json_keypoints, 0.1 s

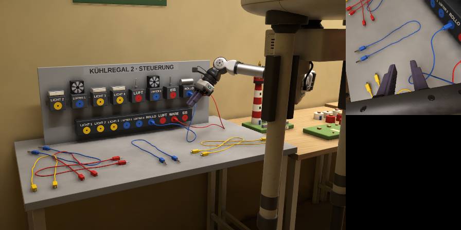R 781 26 191, 15 63 -76, 97 -25 -1, 28. Base. Camera -535 809 508, 86 -45 -24, -46 -89 0
{"arm": {"points": [762.5, -49.9, 281.9, 757.5, 32.1, 191.2, 803.9, 20.2, 190.5]}, "base": [0.0, 0.0, 0.000]}

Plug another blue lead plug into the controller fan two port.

{"arm": {"points": [767.1, -28.7, 271.2, 742.5, 49.0, 180.0, 790.3, 49.2, 179.8]}, "base": [0.2, 0.0, 0.000]}
